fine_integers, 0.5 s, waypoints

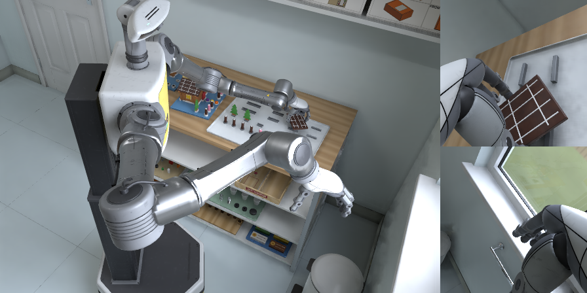R 543 -444 495, 0 0 -100, 100 0 0, 104, tips 9 -10 133, 25 112 135, 7 113 135, -11 113 131. L 725 427 47, -1 14 -99, -99 -11 0, 47, tips 12 -8 134, 17 -95 135, 7 -48 68, -11 -47 61. Base. Camera 251 -1039 1265, 5 72 -69, 100 -3 4
54348,-44386,49525,-22198,-22190,7,10370,877,-991,13309,2489,11226,13491,652,11269,13534,-1137,11309,13134,72465,42702,4746,-22699,20269,1575,4731,1165,-808,13362,1651,-9487,13529,674,-4831,6754,-1088,-4653,6058,0,0,0

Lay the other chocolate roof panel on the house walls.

54309,-44317,49562,-22201,-22195,18,10370,878,-985,13311,2491,11222,13493,654,11266,13535,-1140,11305,13136,58693,52920,8630,-21794,22453,2935,3184,1163,-2102,13371,1714,-8109,13515,674,-4833,6745,-1087,-4661,6061,-1,2,3
